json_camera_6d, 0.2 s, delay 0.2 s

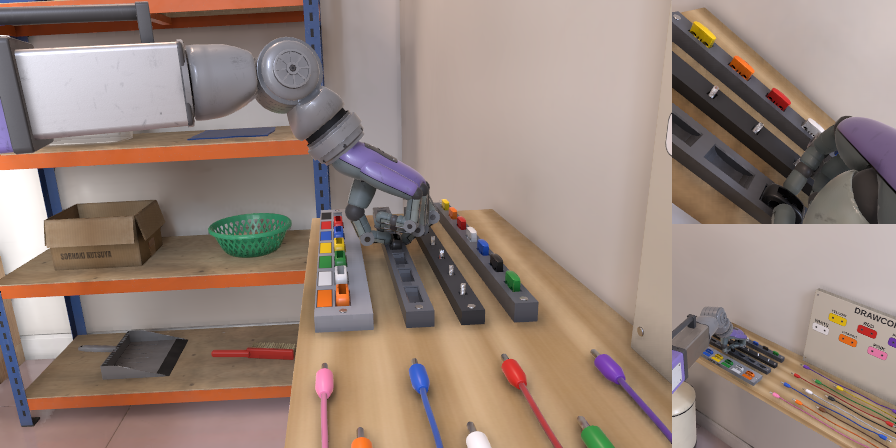R 68 29 617, 5 96 28, 100 -5 0, 0, tips 18 38 103, 18 63 104, 7 35 84, -9 31 76, -18 32 68. Base. Camera 212, -5 -96 -28
{"arm": {"position": [0.068, 0.029, 0.617], "rotation": [-0.014, -0.275, 0.961, 0.999, -0.052, -0.001], "gripper": 0.000, "thumb": [0.018, 0.038, 0.103], "index": [0.018, 0.063, 0.104], "middle": [0.007, 0.035, 0.084], "ring": [-0.009, 0.031, 0.076], "little": [-0.018, 0.032, 0.068]}, "base": [0.000, 0.000, 0.000]}

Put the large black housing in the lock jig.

{"arm": {"position": [0.067, 0.029, 0.617], "rotation": [-0.014, -0.275, 0.961, 0.999, -0.052, -0.001], "gripper": 0.000, "thumb": [0.018, 0.038, 0.102], "index": [0.019, 0.060, 0.103], "middle": [0.007, 0.033, 0.079], "ring": [-0.009, 0.029, 0.071], "little": [-0.016, 0.030, 0.063]}, "base": [0.000, 0.000, 0.000]}
